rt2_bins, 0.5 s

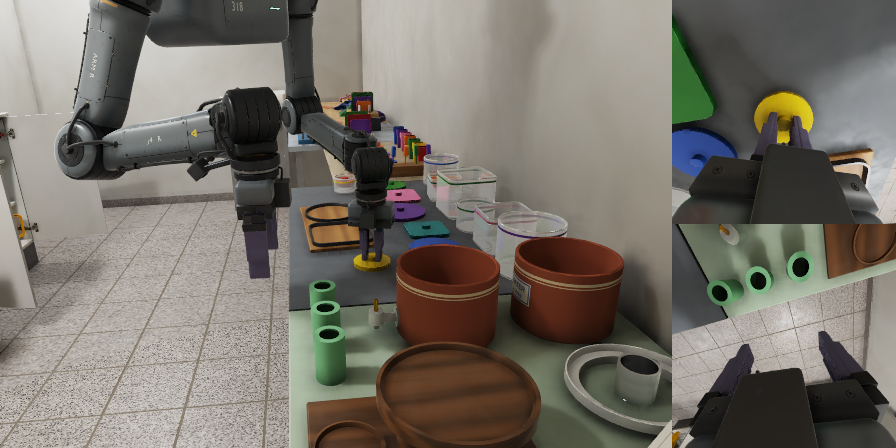R 290 -350 186, 0 0 -100, 42 -91 0, 94. L 304 54 25, 0 0 -100, -99 -16 0, 20. Base. Camera 698 -945 488, -41 85 -34, 91 42 -4

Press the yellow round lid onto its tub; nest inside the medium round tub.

0 128 128 128 128 128 128 0 141 149 153 128 128 141 216 128 128 128
